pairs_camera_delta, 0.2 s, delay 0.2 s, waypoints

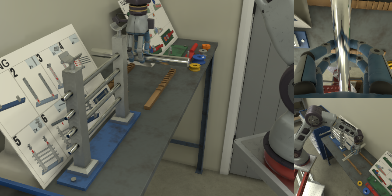R -29 -143 1123, 0 88 48, 26 -46 85, 24, tips 19 -21 146, 18 19 146, -18 19 146, -18 -21 146. Base. Camera 539, 0 -88 -47

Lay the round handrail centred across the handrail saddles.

position x=+10 y=-56 z=-87 rotation rx=-0.2 ry=-7.5 rz=-4.3 grip=-15 thumb thumb_x=+0 thumb_y=+28 thumb_z=-13 index index_x=+0 index_y=-38 index_z=-21 middle middle_x=+0 middle_y=-39 middle_z=-22 ring ring_x=+0 ring_y=+40 ring_z=-23 | base forward=+0 left=+0 turn_left=+0.0
